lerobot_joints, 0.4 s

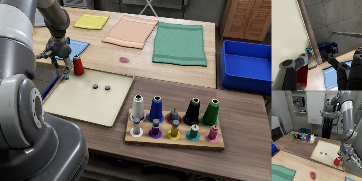R joints -33 69 -3 69 10 41 -74, 642 405 885, 4 21 -98, 17 96 21, 30, tips 0 -28 176, 30 122 159, 0 26 178, -30 125 157. Torso joints 935. Base. Camera -98 -311 1620, 68 28 -68, 39 -92 0
{"j1.pos": -33.1, "j2.pos": 69.3, "j3.pos": -3.0, "j4.pos": 68.6, "j5.pos": 9.6, "j6.pos": 41.4, "j7.pos": -74.3, "grip.pos": 20, "thumb_x.pos": 0.0, "thumb_y.pos": -27.7, "thumb_z.pos": 175.9, "index_x.pos": 30.3, "index_y.pos": 122.4, "index_z.pos": 159.1, "middle_x.pos": 0.0, "middle_y.pos": 25.6, "middle_z.pos": 178.1, "ring_x.pos": -30.3, "ring_y.pos": 125.1, "ring_z.pos": 156.5, "t1.pos": 935.5, "forward.pos": 0.0, "left.pos": 0.0, "turn_left.pos": 0.0}

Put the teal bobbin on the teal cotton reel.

{"j1.pos": -32.9, "j2.pos": 71.5, "j3.pos": -2.7, "j4.pos": 67.0, "j5.pos": 9.7, "j6.pos": 40.6, "j7.pos": -74.1, "grip.pos": 19, "thumb_x.pos": 0.0, "thumb_y.pos": -27.6, "thumb_z.pos": 175.4, "index_x.pos": 30.3, "index_y.pos": 125.6, "index_z.pos": 155.9, "middle_x.pos": 0.0, "middle_y.pos": 25.4, "middle_z.pos": 178.6, "ring_x.pos": -30.3, "ring_y.pos": 125.0, "ring_z.pos": 156.6, "t1.pos": 935.5, "forward.pos": 0.2, "left.pos": 0.0, "turn_left.pos": 0.0}
